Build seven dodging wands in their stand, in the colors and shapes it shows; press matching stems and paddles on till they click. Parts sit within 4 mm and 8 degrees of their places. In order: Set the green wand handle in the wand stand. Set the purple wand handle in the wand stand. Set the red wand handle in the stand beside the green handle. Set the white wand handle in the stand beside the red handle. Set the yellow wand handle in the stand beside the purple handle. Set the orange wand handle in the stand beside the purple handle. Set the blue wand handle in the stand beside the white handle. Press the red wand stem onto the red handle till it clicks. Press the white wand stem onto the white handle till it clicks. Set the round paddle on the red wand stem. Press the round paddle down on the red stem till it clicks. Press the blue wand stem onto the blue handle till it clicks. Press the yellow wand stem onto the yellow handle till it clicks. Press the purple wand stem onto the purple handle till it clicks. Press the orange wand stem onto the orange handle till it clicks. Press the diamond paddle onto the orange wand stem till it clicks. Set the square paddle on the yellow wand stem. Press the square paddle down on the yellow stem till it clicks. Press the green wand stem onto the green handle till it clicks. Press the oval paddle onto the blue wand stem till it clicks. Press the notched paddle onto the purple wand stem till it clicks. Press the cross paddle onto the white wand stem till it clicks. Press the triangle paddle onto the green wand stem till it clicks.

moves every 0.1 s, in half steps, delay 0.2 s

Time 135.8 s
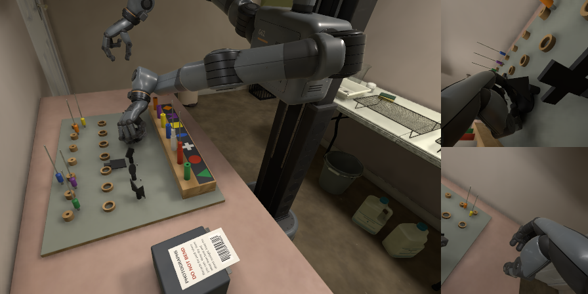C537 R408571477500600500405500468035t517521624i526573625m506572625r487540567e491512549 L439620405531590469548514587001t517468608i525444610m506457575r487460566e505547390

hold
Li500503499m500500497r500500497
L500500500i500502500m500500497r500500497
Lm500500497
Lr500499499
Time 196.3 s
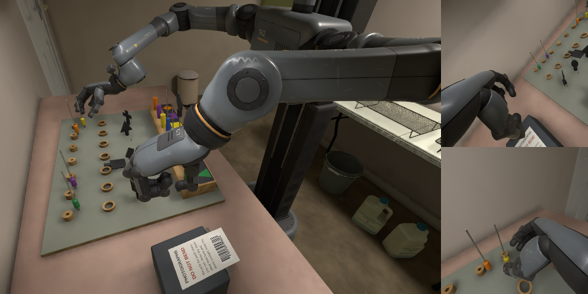C537 R389607427469571437411500545034t517522624i526572624m506572625r487540567e463539519 L481573313500600500599500515020t517479608i526428609m506456574r487460566e594516324

R496514489t500504500i500496500m500495500
R499508493t500504500i500496500m500495500
R499504497t500504500i500496500m500495500
Rt500505500i500496500m500495500
Rt500505500i500496500m500495500
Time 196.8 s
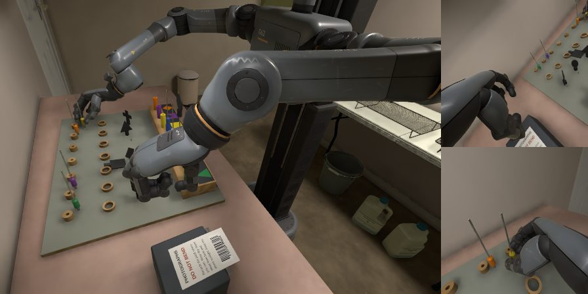C537 R387611423469571437411500545018t517530624i525566624m506564625r487540567e462543514 L481573313500600500599500515020t517479608i526428609m506456574r487460566e594516324

Rt500505500i500496500m500495500
Rt500505500i500496500m500495500
Rt500500499i500495500m500500499
Rt501515494i500494498m500493496r500500499
Rt503530486i499488494m500486492r500500497
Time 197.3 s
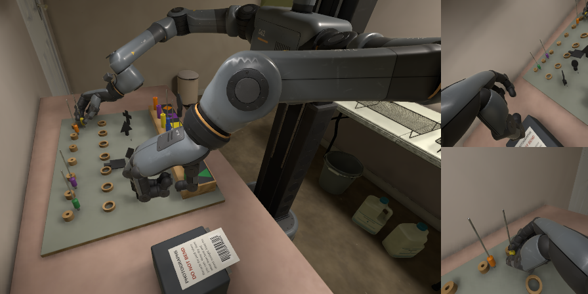C537 R387611423469571437411500545008t517535624i525560625m506558625r487540567e462543514 L481573313500600500599500515020t517479608i526428609m506456574r487460566e594516324

Rt506539479i499483492m500481490
R500500500i499482492r500500497
R500496500t506535481m500480489r500500497
R504470500503498499500t505531484i499482492m500481489r500500497
R516442498503492499500t503522489i499489495m500482490r500500497
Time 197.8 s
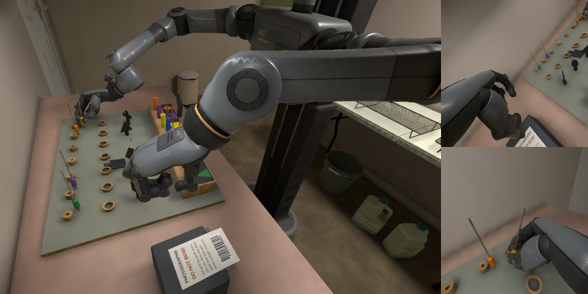C537 R387611423469571437411500545002t517540622i525559624m506558625r487541563e462543514 L481573313500600500599500515020t517479608i526428609m506456574r487460566e594516324

R546432498506482501500t503523489r500500497
R578436496511470500500
R596444495511466500500t504525488i499488495m500481489r500501498
R601452493511464500500t504528485i499487494m500479488
R603460492513464501500t505532482i499485493m500478486r500501499
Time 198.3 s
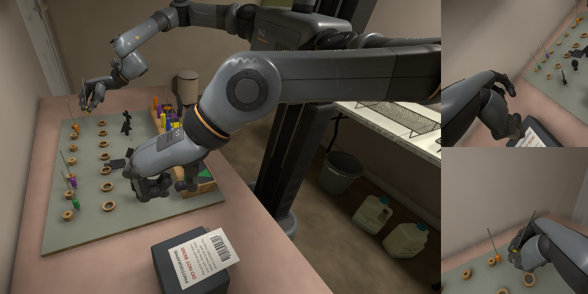C537 R397598422477575438406498533000t517542622i524557623m506559625r487541559e464534521 L481573313500600500599500515020t517479608i526428609m506456574r487460566e594516324

R605462493513464501500r500501499e523456532
R608466492512464503500r500501499
R608470492512464503500t505531483
R610472493511462505500
R608478492511462505500
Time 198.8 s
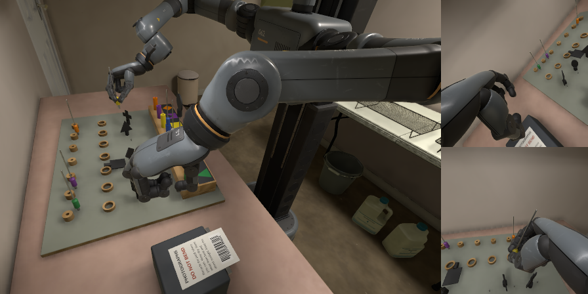C537 R426587421494581442400494500000t517542622i524556623m506559625r486542557e470523532 L481573313500600501599500514020t517479608i526428609m506456574r487460566e594516324

R602488492511464505500
R590498493508466506500i499487495m500478488
R561516496505476504500
R531528498504486502500t505527486i499488495m500479488
R512522498t505528485i499487494m500476486
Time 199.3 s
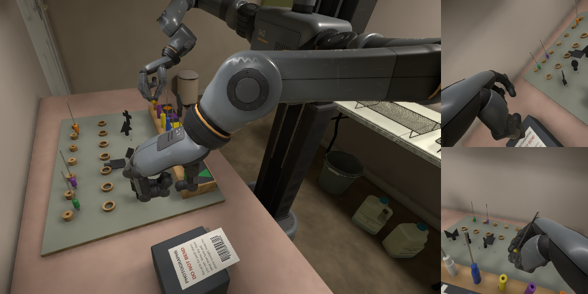C537 R454583419508587451406490467000t516542622i524556623m506560625r486543557e474518536 L481573313500600500599500515020t517479608i526428609m506456574r487460566e594516324

hold
Rt504523489i499490495m500479488
Rt504520491i499492496m500480489
R502500501
R504500500503500508500
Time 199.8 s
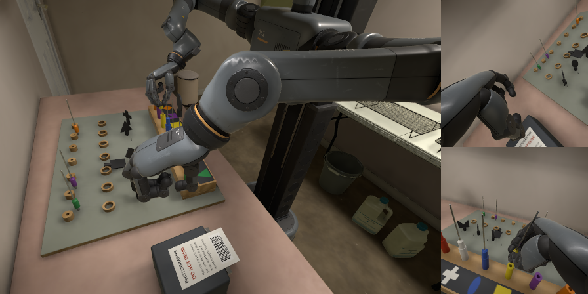C537 R458587419510588453409489461000t517542622i524555623m506559625r486543557e474520536 L480573313500600500599500515020t517479608i526428609m506456574r487460566e594516324

R506502501509502515500
R507500499513504521500e482498475
R508500497514504523500
R505500498511502520500t502520491
R504502500508502517500
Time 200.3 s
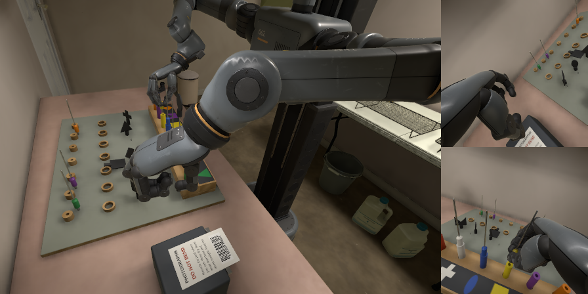C537 R459587419501591458409483462000t518542622i524556623m506559625r486543557e472520533 L480573313500600500599500515020t517479608i526428609m506456574r487460566e594516324

R504500500507502509500
R502500501503500503500
R500500500
hold
hold
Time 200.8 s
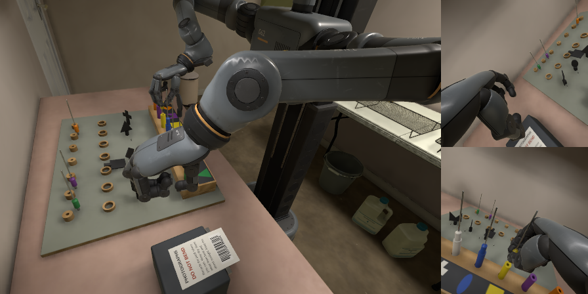C537 R459587419489593464411475461000t518542622i524555623m506559625r486543557e469520529 L481573313500600500599500515020t517479608i526428609m506456574r487460566e594516324

R500504500
R502508501498500499500
R502512501
R499512502
R499512502
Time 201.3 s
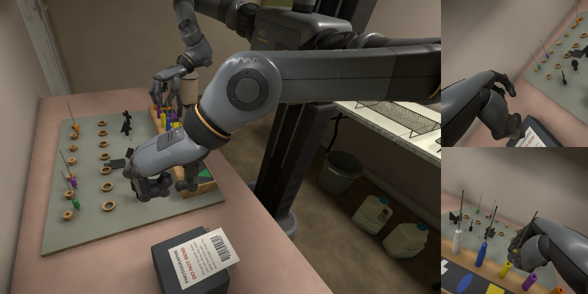C537 R460588419489593464411475461000t518541622i524555623m506559625r486543557e469521529 L481573313500600500599500515020t517479608i526428609m506456574r487460566e594516324

R500510500t501520491i500493497m500480488
R500510500
R500510500
R500512500
R500512500
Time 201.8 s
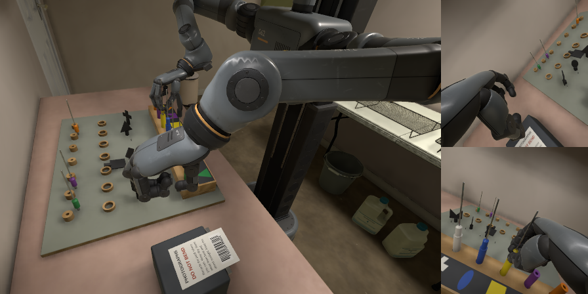C537 R460592419489593464411475462000t518541622i524556623m506559625r486543557e468523528 L481573313500600500599500515020t517479608i526428609m506456574r487460566e594516324

R502512501
R502512501t502521490i499492497m500479487
R502518501t502525488i499489495m500478486
R499522502t502528486i499489496m500476485
R499524502t503529485i499487495m500475485
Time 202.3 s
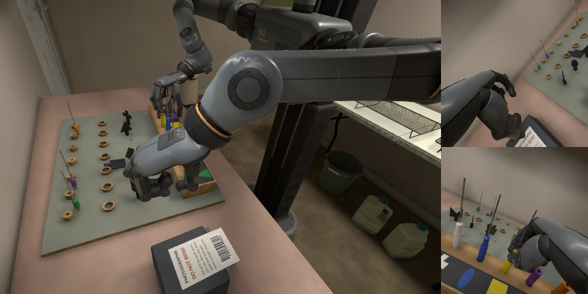C537 R460593419489592463411474462000t518542622i524555623m506559624r486543557e468524528 L481573313499600500599500515020t517479608i526428609m506456574r487460566e594516324

R499528502t505533481i499486494m500480490
R496502498501500498500
R496500500
hold
hold
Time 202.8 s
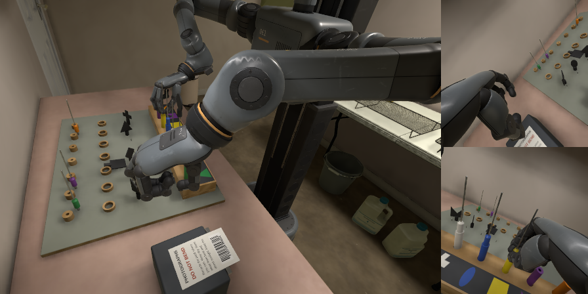C537 R460594419489592463412474462000t518543621i524555623m506560625r486543557e467525528 L481573313499600500599501515020t517479608i526428609m506456574r487460566e594516324

hold
hold
hold
R497500503503502499500t502517492i499492497m500489495
Rt501500500i500499500m500499500
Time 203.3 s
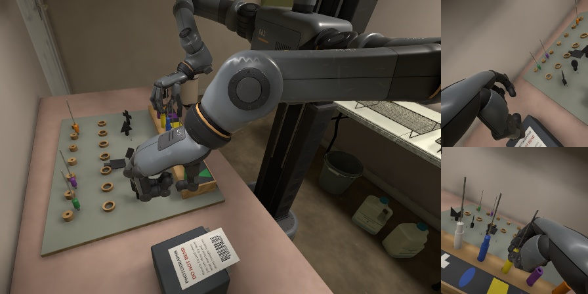C537 R460594419489592463411474461000t518543621i524556623m506560625r486543557e468525528 L481573313499600500599500515020t517479608i526428609m506456574r487460566e594516324

Rt500499500i500500499m500501500
R499500502502500501500t499499500i500501500m500502500
Rt499499500i500502500m500503500
Rt499498500i500503500m500503500
Rt499489501i501510501m500508500r500499504
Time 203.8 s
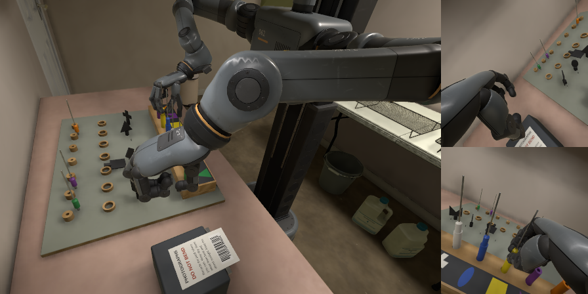C537 R460594419490593465411476462003t518540622i524557623m506561625r486543557e468524528 L481573313500600500599500515020t517479608i526428609m506456574r487460566e594516324

Rt499486501i501512501m500505500r500498506
Ri501510501m500502500r500498507
R499490502t500495501i500504501r500499505
R498462506t500494500i500504500m500505500r500500504
R496432509i500502500m500505500
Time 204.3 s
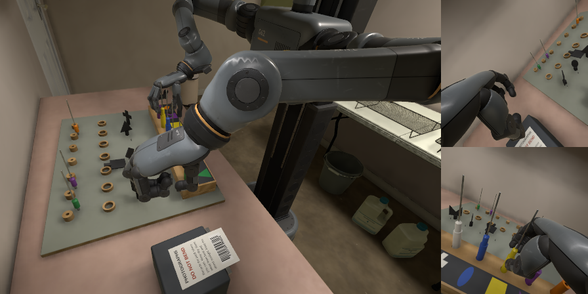C537 R459594419490593465411476462025t517527623i526570625m506568625r487540562e467524528 L481573313500600500599500515020t517479608i526428609m506456574r487460566e594516324

R494406513
R493392517
R493388517497502497500
R484400502494504493500
R461430464491506490500
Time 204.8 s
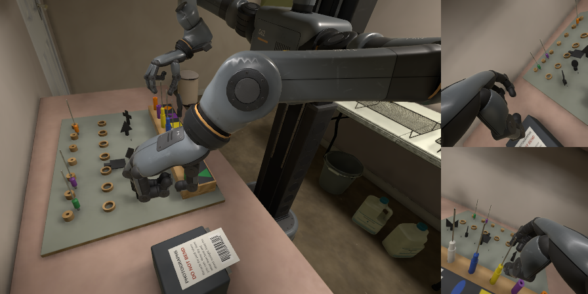C537 R458574422489593465411475462035t517521623i526573625m506572625r487540566e475514535 L481573313500600500599500514020t517479608i526428609m506456574r487460566e594516324

R441462429488508486500e455498442
R432486410487510486500
R433496408488510488500
R435506409488510488500
R437510410485510489500
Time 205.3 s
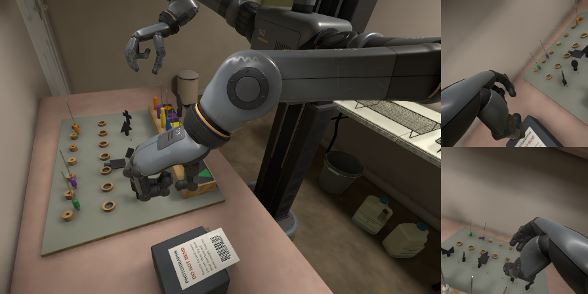C537 R448557410496590457407482469035t517521623i526573625m506572625r487540566e471511528 L480573313500600500599500515020t517479608i526428609m506456574r487460566e594516324

R438516410485510489500
R437522410485510489500
R436530411484510491500
R438536412484510491500
R441544416484512491500e492536418
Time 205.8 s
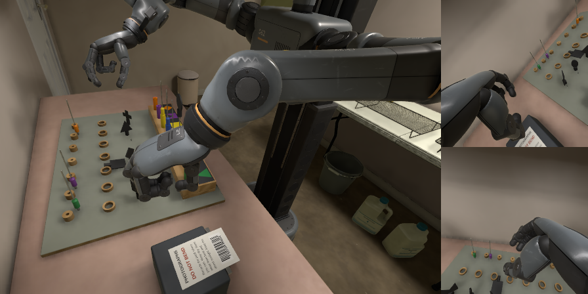C537 R431560385503585447403490479035t517521623i526573625m506573625r487540566e460518505 L481573313500600500599500515020t517479608i526428609m506456574r487460566e594516324

R445556420484512491500
R454572430484510491500
R463588445485510494500
R479604469487510494500
R492610488491506496500
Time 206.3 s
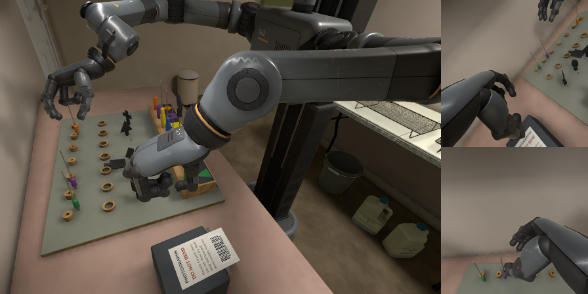C537 R416572362506576435401498489035t517521623i526573625m506573625r487540566e458529483 L481573313500600500599500515020t517479608i526428609m506456574r487460566e594516324

R500608496
R502594496
R502574496
R502550496
R500524500
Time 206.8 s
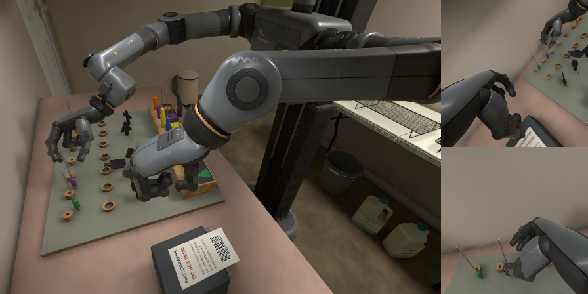C537 R412599357505572431400500493035t517521623i526573625m506573625r487540566e461544474 L481573313500600500599500515020t517479608i526428609m506456574r487460566e594516324

hold
hold
hold
R501508492t500504501i500496500m500496500
R503518484498502499500i499494500m500495500
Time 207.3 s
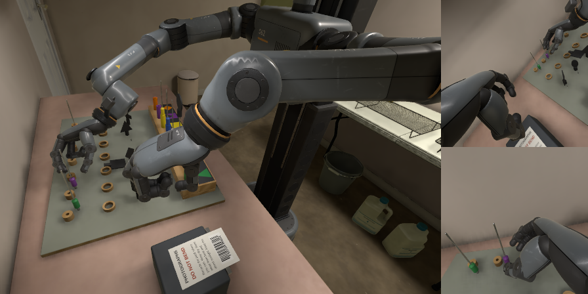C537 R413606357505572430400500494035t517521623i526573625m506573625r487540566e462547473 L481573313500600500599500515020t517479608i526428609m506456574r487460566e594516324

R503520482t500505500m500495500
R503516484t500506500i499494500m500494500
R502512486i499494500m500495500
R499510491t500504500i499494500m500494500
R500506496t500505500i499494500m500494500
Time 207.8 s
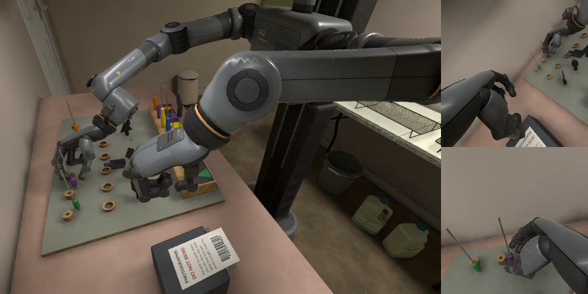C537 R413610353504571430400501494023t517527624i525566625m506566625r487540566e464549468 L481573313500600500599500515020t517479608i526428609m506456574r487460566e594516324

Rt500505500i499494500m500494500
Rt500505500i499494500m500494500
Rt500506500i499493500m500494500
Rt501509497i500495498m500496498
Rt503524490i499489494m500490493r500500498
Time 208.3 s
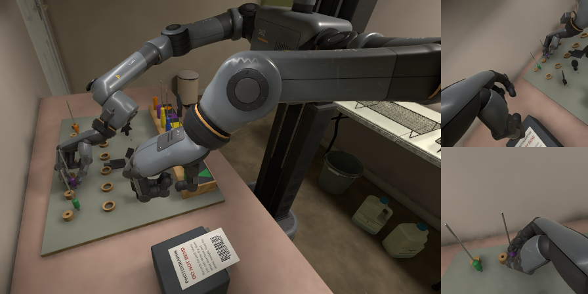C537 R413611352504571430400501495008t517533624i524557625m506558625r487540566e465550466 L481573313500600500599500515020t517479608i526428609m506456574r487460566e594516324

Rt505537481i499483491m500484490r500500497
Rt505538479i498481490m500482489r500500497
Rt504534481m500481489r500500497
Rt504533482r500500497
R500494500t503527487i499485493m500483491r500500497
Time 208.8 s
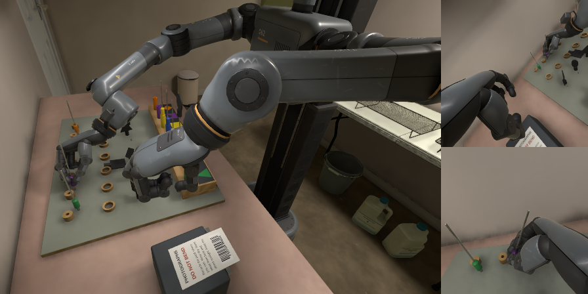C537 R413611352504571430400501495000t518539622i524554624m506557624r487541564e465550466 L481573313500600500599500515020t517479608i526428609m506456574r487460566e594516324

R500470500t502522490i499487494m500485492r500500497
R501442503
R503418508502498501500t501523490r500501497
R508408517506496502500
R521418542507494503500t501525489i499486494
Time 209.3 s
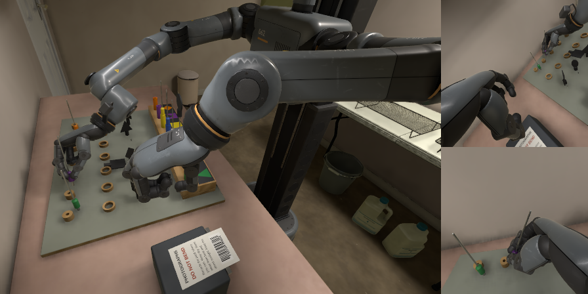C537 R413605352504571430400501495001t518538622i524554624m506557625r487541559e463547468 L480573313500600500599500515020t517479608i526428609m506456574r487460566e594516324

R535442570508490506500t502528486i499485493m500483490r500501499
R541460587510490507500t503532484i499483492m500481489
R543470593511490505500t504533482i499482491m500480488
R547476592511488505500r500501500
R547482592510488507500t503532483i499484493
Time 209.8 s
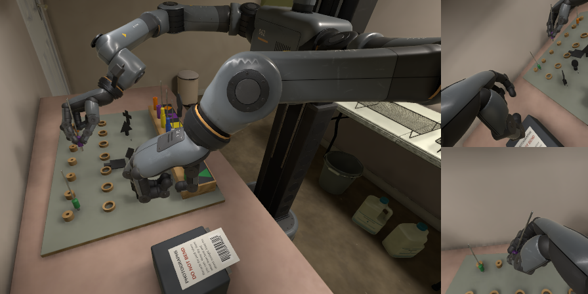C537 R420586366505576435401496489000t518538622i524554624m506557625r486542556e458534486 L481573313500600501599500515020t517479608i526428609m506456574r487460566e594516324

R547484594510488507500
R546488596511490505500
R548492597510490507500i499485492m500479487
R548494597510488507500
R547496594510488507500
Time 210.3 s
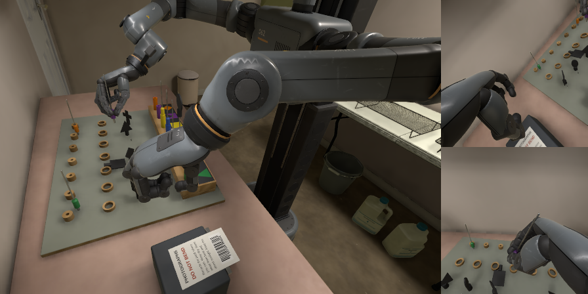C537 R432581391505582443403491479000t518539622i524552623m506557625r486543556e460526511 L481573313500600501599500514020t517479608i526428609m506456574r487460566e594516324

R547498594510490507500
R548504597508490506500
R548506595508488506500
R543512586510488507500
R536520572509490508500
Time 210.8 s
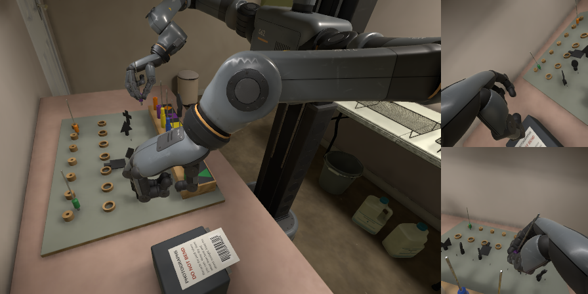C537 R444580417504587450406486469000t517539622i524552623m506557625r486543556e473518535 L481573313500600501599500514020t517479608i526428609m506456574r487460566e594516324

R523530547t503531483i499486493m500478486
R510532522504496502500t502529485i499488494m500479487
R503522508t501522490i499491496m500482490r500500499
Rt501521491i499492497m500483490
hold
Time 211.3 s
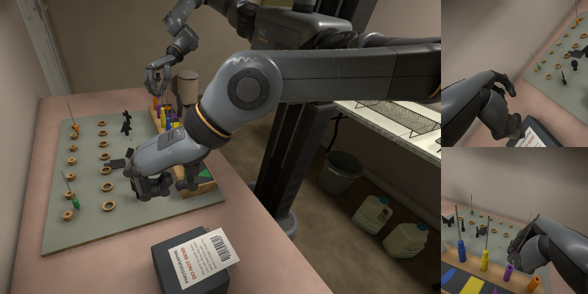C537 R452586434502590456409483461000t517539622i524552623m506557625r486543556e485515547 L481573313500600500599500514020t517479608i526428609m506456574r487460566e594516324

Ri499491496
R500500500
R499504497507502503500
R501508494516502509500
R501510494518502510500
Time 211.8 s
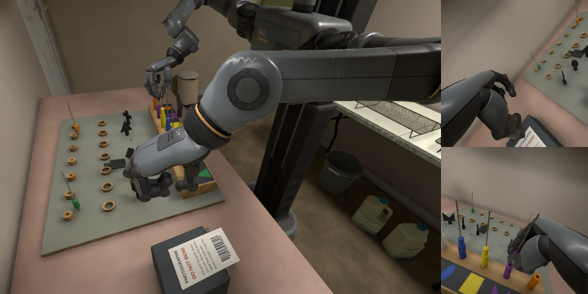C537 R452587434502590456409483461000t517539622i524552623m506558625r486543555e485515547 L481573313500600500599500515020t517479608i526428609m506456574r487460566e594516324

R502510496510502507500
R501510498
R502512501
R499512502
R499510502e496498494
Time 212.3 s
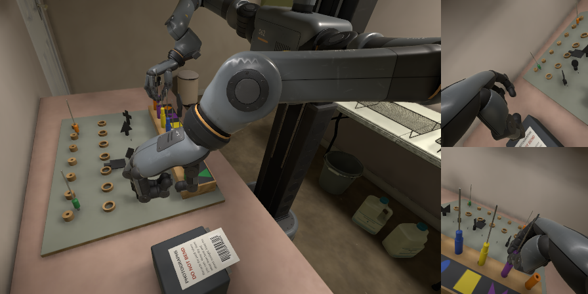C537 R452590433496594466410482461000t517539622i524552623m506558625r486543555e480517543 L481573313500600500599500515020t517479608i526428609m506456574r487460566e594516324

R500510500t500521491m500482489r500500501
R501510498
R500512500
R500512500
R500514500t501523490m500481489
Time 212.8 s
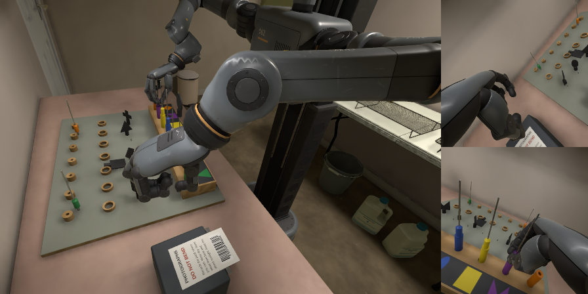C537 R452593433496594466410482461000t517539622i524552623m506558624r486543556e479518542 L481573313500600500599500515020t517479608i526428609m506456574r487460566e594516324

R499518502t501526487i499490495m500479487
R499522502t502529485i499488494m500478486
R500524500t502531484i499487494m500477485
R500528500t505532482i499484492m500481490
R497500501
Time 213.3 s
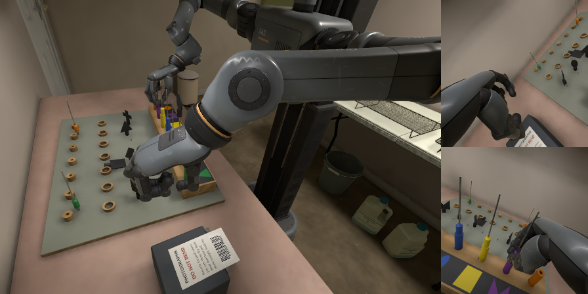C537 R452594433495594465410481461000t517540622i524552623m506558624r486543556e479518542 L481573313499600500599501514020t517479608i526428609m506456574r487460566e594516324

hold
R496502498500500500500
R500502500
hold
hold
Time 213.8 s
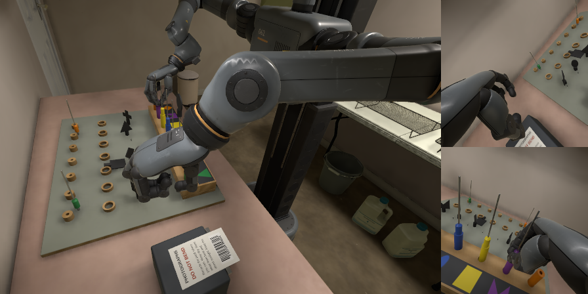C537 R452594433496594466410482461000t518540621i524551623m506558624r486543556e479518542 L480573313500600500599500514020t517479608i526428609m506456574r487460566e594516324

R499500502501502498500t502519492i499492496m500488495
Rt500502500i500499500m500499500
Rt500499500i500501500m500501500
Rt500499500i500501500m500501500
Rt500499499i500501499m500501499
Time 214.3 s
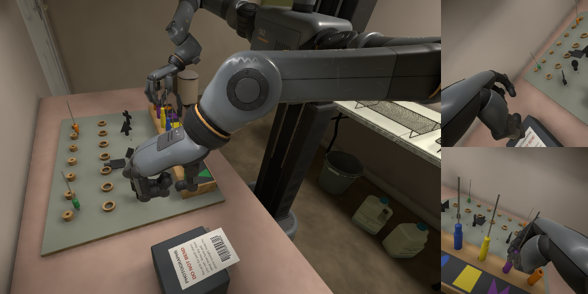C537 R452594433496594466409482462000t518539622i524552623m506559624r486543556e479518542 L481573313500600500599500515020t517479608i526428609m506456574r487460566e594516324

Rt500498499i500502499m500501499
Rt500491501i501511501m500507500r500499503
Rt499488502i501512502m500508501r500499505
Rt499491502m500504501r500499505
Rt499497501m500499500r500499505
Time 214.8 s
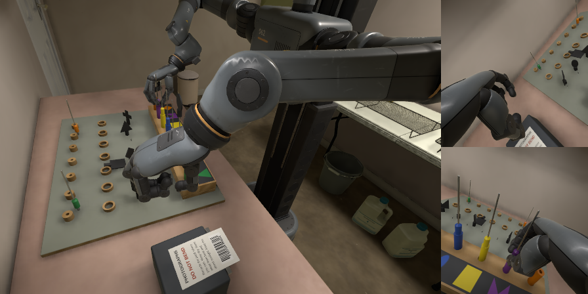C537 R452594433496594466409482462009t518535622i524557623m506564624r486543557e479518542 L481573313500600500599500515020t517479608i526428609m506456574r487460566e594516324

R494486513t500495500i501507500m500503499r500499505
R485464530t500494500i501507500m500505500r500499504
R458456532495508496500t500495500
R424464515489518491500
R398480495486524487500
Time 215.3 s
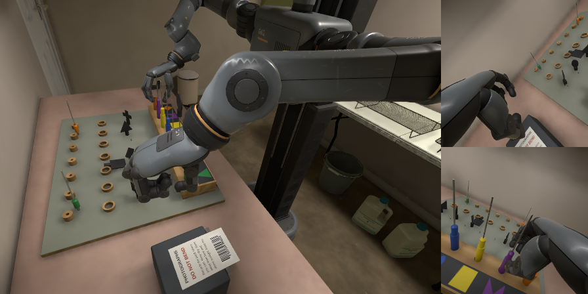C537 R451590436496594466409482462031t517523623i526570624m506571624r487541566e483516545 L480573312500600501599500515020t517479608i526428609m506456574r487460566e594516324

R389496480484528487500
R391506470481528488500
R396510468482528492500e451522453
R399516467481528494500
R400524464481528494500
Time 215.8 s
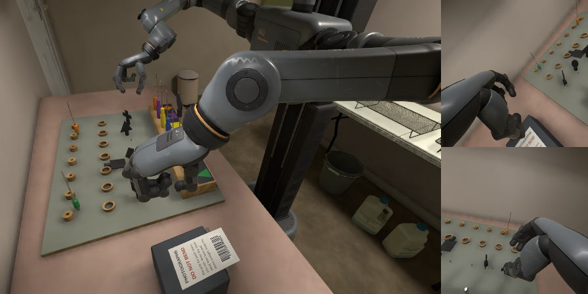C537 R425586434498589454402489484035t517521623i526572624m506573625r487541566e478518541 L480573313500600500599500515020t517479608i526428609m506456574r487460566e594516324

R404536461481528494500
R407544458480528496500
R420552459477530497500
R442562464479530498500
R461560468483524499500
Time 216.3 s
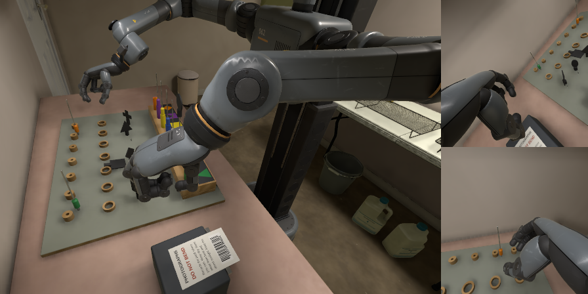C537 R398593424490580441401496511035t517521623i526572624m506573625r487541566e466528525 L481573313500600500599500515020t517479608i526428609m506456574r487460566e594515324

R481548474489514500500
R492530483495506502500
hold
hold
R502500501
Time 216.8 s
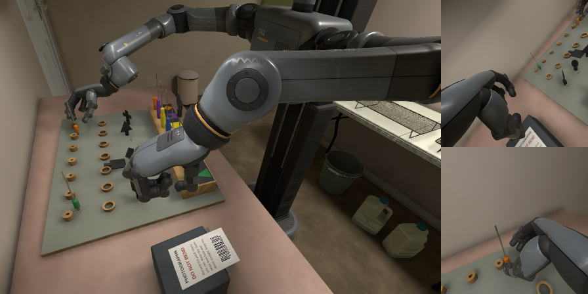C537 R388606416481572433404500528035t517521623i526572624m506573625r487541566e461541514 L481573313500600500599500515020t517479608i526428609m506456574r487460566e594515324

Rt500501500m500499500
R500506496t500505500i500496500m500495500
R498514488500502500500m500495500
R496520483t500504500i500496500m500495500
R496518485t500504500i500496500m500495500
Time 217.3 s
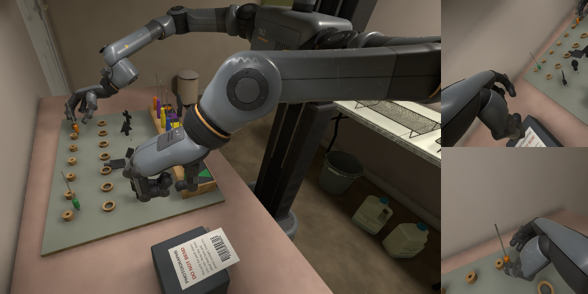C537 R388606416480572433404500528032t517523623i526572624m506571625r487541566e461542513 L481573313500600500599500515020t517479608i526428609m506456574r487460566e594515324

R497516488i500496500m500495500
R497512492t500503500i500496500m500495500
R499506493t500504500i500496500m500495500
Rt500504500i500496500m500494500
R500500500t500504500i500496500m500494500
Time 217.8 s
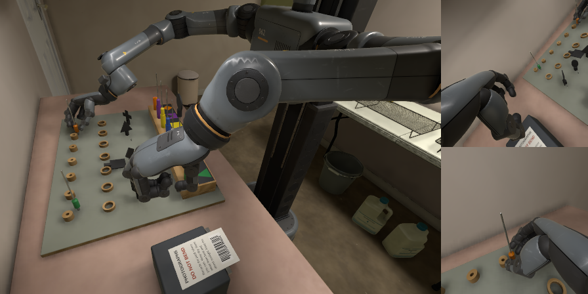C537 R387611412480572433404500529019t517529623i525565624m506563625r487541566e461545509 L481573313500600500599500515020t517479608i526428609m506456574r487460566e594515324

Rt500504500i500496500m500494500
Rt500504500i500496500m500494499
Rt500499500i500495500m500499499
Ri500495500m500500499
Rt500504499i500500499m500497499
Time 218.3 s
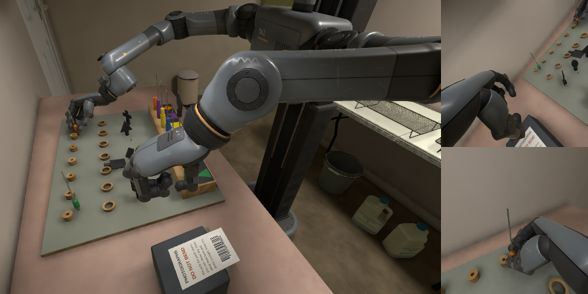C537 R387611412480572433404500529008t517533624i525559625m506556626r487541566e461545508 L481573313500600500599500515020t517479608i526428609m506456574r487460566e594515324

Rt502521493i500494497m500490496r500500499
Rt504535485i499487494m500484492r500500497
Rt505540480i498481492m500480488
R503480503t504536481i498481491m500479487r500500497e498480506
R507452505503498499500r500500497e498464514
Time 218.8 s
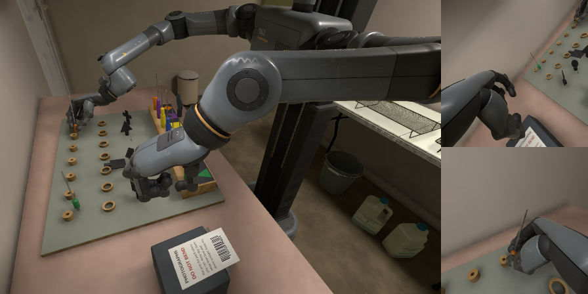C537 R387612412480572433404500529002t518537623i524557624m506555625r487541565e461545508 L481573313500600500599500515020t517479608i526428609m506456574r487460566e594515324

R525434517504492500500t503533482i499484492m500477485
R555434535509484499500r500500497
R576440550513480501500
R583448555513478501500r500501497
R587456557513478501500
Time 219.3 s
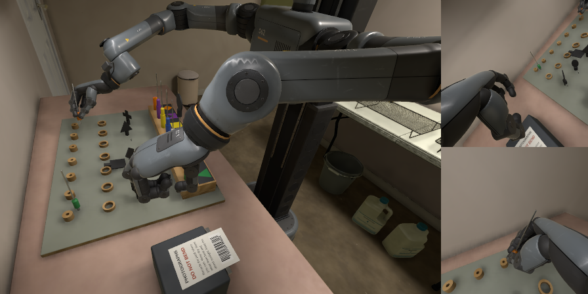C537 R393600415484574435403499523000t518539622i524554623m506556625r487541561e462536516 L481573312500600501599500515020t517479608i526428609m506456574r487460566e594515324

R587460555512478503500
R589464556514476504500m500477486r500501499
R591468557514476504500m500478487r500501499
R592472559512478503500
R592476559512478503500
